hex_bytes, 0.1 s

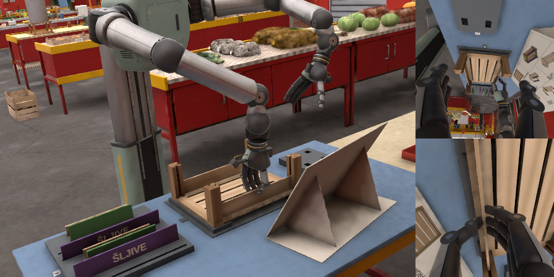R 94 661 1330, -6 99 10, -54 -11 84, 0, tips 0 -11 144, 23 7 146, 0 7 146, -23 7 146. L 309 470 1604, -43 86 -28, 56 1 -83, 126, tips 0 76 145, 23 -74 147, 0 -74 147, -23 -74 147. Base. Camera 722, -3 34 94, 100 10 0

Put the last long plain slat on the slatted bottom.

800800800800800800FD68007D280D80082080780081A807800820807800800800800800800000800800800800800800800800800800800800800800800
